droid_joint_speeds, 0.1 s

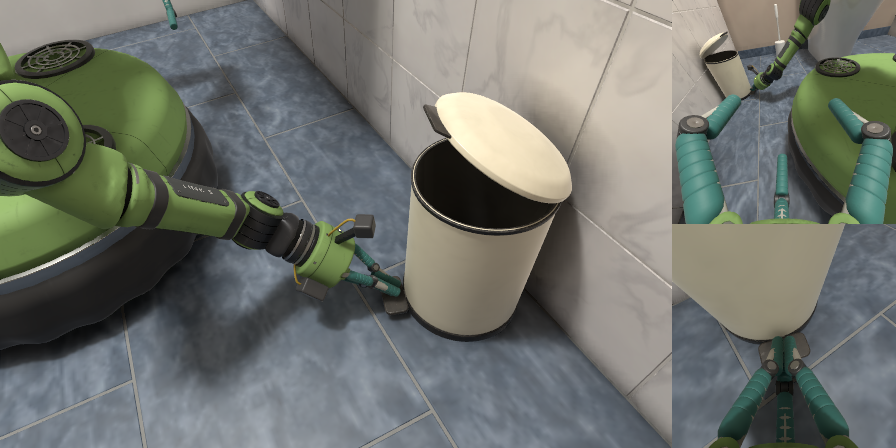R joints 5 31 -38 54 -50 -34 -90, 453 -445 40, 68 -45 -58, -24 -88 41, 2. L joints -11 26 -1 107 103 -90 115, 300 99 319, -12 -97 -22, -93 3 35, 102. Torso joints 190. Camera 247 -774 609, 24 63 -74, 90 -43 -7

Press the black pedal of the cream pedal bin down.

[0.11, -0.13, -0.04, -0.34, -0.28, 0.10, 0.29, 1.00, 0.00, 0.00, 0.00, 0.00, 0.00, 0.00, 0.00, 0.00, 0.000]
